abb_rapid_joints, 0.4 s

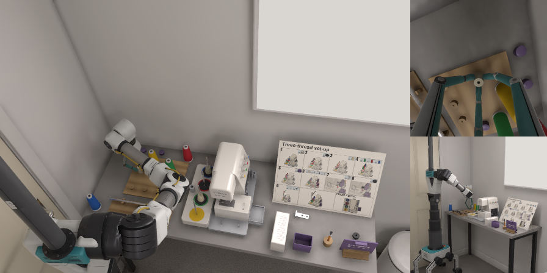R joints 51 9 -62 78 47 -98 116, 608 5 794, 0 0 -100, 50 -87 0, 23, tips 0 -17 200, 16 9 200, -16 9 200. Torso joints 403. Base. Camera -418 -512 2281, 63 11 -77, 6 -99 -9
MoveAbsJ [51.4,9.4,-62.0,78.2,47.1,-97.9,115.8], vmax, fine, tool0;
g_MoveTo 22.7;
Set_thumb [0.0,-16.8,199.9];
Set_index [15.5,9.2,199.6];
Set_middle [-15.8,9.3,200.0];
Set_torso [403.3];
Set_base [0.0,0.0,0.0];

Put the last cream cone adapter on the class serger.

MoveAbsJ [51.4,9.4,-62.0,78.2,47.1,-97.9,115.7], vmax, fine, tool0;
g_MoveTo 5.3;
Set_thumb [0.0,-6.5,196.2];
Set_index [3.8,2.2,194.9];
Set_middle [-2.8,1.4,194.9];
Set_base [0.1,-0.1,0.0];
